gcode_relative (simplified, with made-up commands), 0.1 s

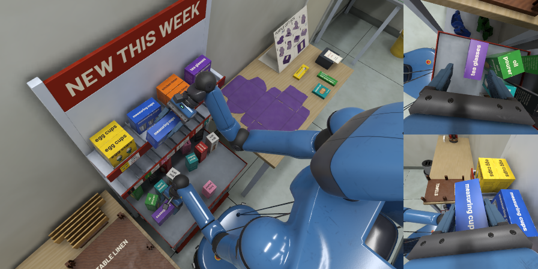R 570 83 1339, 15 79 -60, 97 1 24, 60. L 450 207 845, 3 35 -94, 100 1 3, 79. Base. Camera 191 387 2160, 28 -40 -87, -74 -67 7

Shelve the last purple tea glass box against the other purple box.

T1 G91 G1 X0.7 Y-0.9 Z0.5 A0.0 B0.0 C0.0 S56.7
T2 G91 G1 X3.9 Y-5.6 Z-6.5 A0.1 B0.3 C-0.1 S78.6
